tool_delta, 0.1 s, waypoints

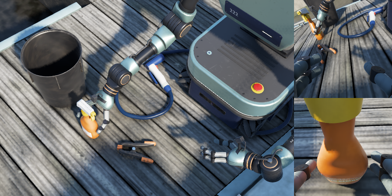R -220 1314 697, -53 63 -57, -73 0 68, 93, tips 0 -55 146, 12 56 147, -12 55 147. L 251 1238 557, -74 42 53, 67 40 62, 72, tips 0 45 145, 12 -44 146, -12 -43 146. Camera 1388, 1 85 53, 100 -1 0

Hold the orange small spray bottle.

R499499502500500500496t500504500i500495501m500495501 L500500500500500500501t500499500i500500500m500500500
